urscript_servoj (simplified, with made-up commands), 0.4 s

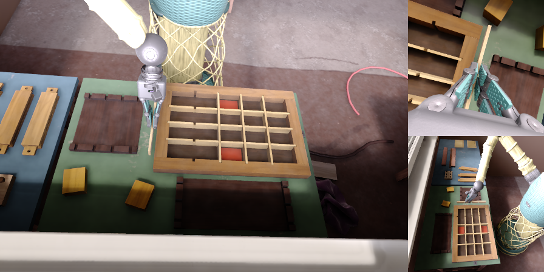R joints 137 37 26 124 79 44 92, 687 -257 97, 36 -9 -93, -21 -98 1, 6. Torso joints 651. Camera 1185 -270 836, -48 19 -86, 21 97 10
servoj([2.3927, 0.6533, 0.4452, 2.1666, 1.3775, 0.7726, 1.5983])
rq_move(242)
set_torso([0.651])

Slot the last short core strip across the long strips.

servoj([2.3029, 0.4988, 0.5642, 2.1119, 1.4000, 0.7857, 1.7256])
rq_move(255)
